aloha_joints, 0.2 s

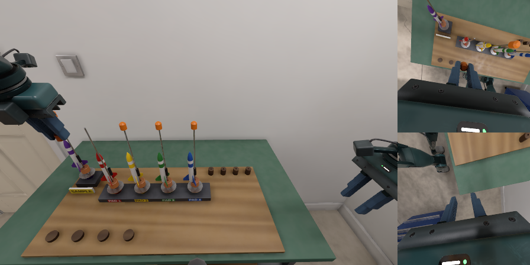R joints 111 92 -105 121 103 -90 119, 331 -370 230, 0 20 -98, 100 1 0, 33. L joints 126 70 -102 114 100 -95 -136, 421 323 361, 25 0 -97, 1 -100 0, 17. Torso joints 411. Base. Head 0 35. Camera 117 -1 576, 82 -1 -57, -1 -100 0
[2.204, 1.223, -1.776, 1.986, 1.748, -1.656, -2.378, 0.15, 1.943, 1.604, -1.840, 2.107, 1.793, -1.566, 2.075, 0.30, 0.411, 0.000, 0.000, 0.000, -0.008, 0.611]

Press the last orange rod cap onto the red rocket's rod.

[2.173, 1.175, -1.777, 1.924, 1.734, -1.631, -2.395, 0.00, 1.943, 1.604, -1.840, 2.106, 1.793, -1.566, 2.075, 0.30, 0.411, 0.000, 0.000, 0.000, -0.009, 0.611]
